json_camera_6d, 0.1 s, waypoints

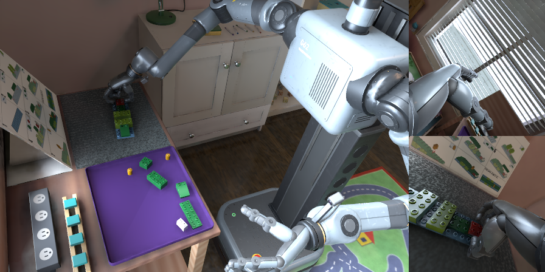R -347 -140 1286, -13 74 66, -98 0 -19, 24, tips 17 18 108, 26 74 109, 6 44 75, -13 40 66. L 71 195 606, -95 -28 11, 28 -71 65, 96, tips 17 13 122, 29 -106 123, 6 -107 125, -18 -107 121. Base. Camera 849, 10 -71 -70
{"right": {"position": [-0.347, -0.140, 1.286], "rotation": [0.145, 0.669, -0.729, -0.981, 0.001, -0.194], "gripper": 0.024, "thumb": [0.017, 0.018, 0.108], "index": [0.026, 0.074, 0.109], "middle": [0.006, 0.044, 0.075], "ring": [-0.013, 0.040, 0.066]}, "left": {"position": [0.071, 0.195, 0.606], "rotation": [0.106, -0.650, -0.752, 0.280, -0.706, 0.650], "gripper": 0.096, "thumb": [0.017, 0.013, 0.122], "index": [0.029, -0.106, 0.123], "middle": [0.006, -0.107, 0.125], "ring": [-0.018, -0.107, 0.121]}, "base": [0.000, 0.000, 0.000]}

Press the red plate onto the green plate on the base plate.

{"right": {"position": [-0.345, -0.149, 1.276], "rotation": [0.145, 0.669, -0.729, -0.981, 0.001, -0.194], "gripper": 0.026, "thumb": [0.017, 0.018, 0.108], "index": [0.027, 0.075, 0.110], "middle": [0.006, 0.044, 0.075], "ring": [-0.013, 0.040, 0.066]}, "left": {"position": [0.072, 0.196, 0.606], "rotation": [0.105, -0.656, -0.747, 0.288, -0.699, 0.655], "gripper": 0.096, "thumb": [0.017, 0.013, 0.122], "index": [0.029, -0.106, 0.124], "middle": [0.006, -0.107, 0.125], "ring": [-0.018, -0.107, 0.121]}, "base": [0.000, 0.000, 0.001]}
